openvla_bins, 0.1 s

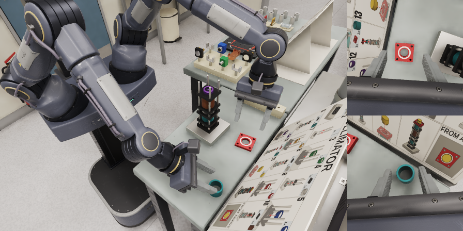R 98 171 611, 76 47 44, -5 72 -69, 48. L 223 16 672, -5 83 55, -85 -33 42, 64. Base. Camera 630, -9 -69 -72

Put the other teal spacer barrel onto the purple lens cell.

129 132 133 128 128 128 111 128 128 128 128 128 128 149 128 128 128
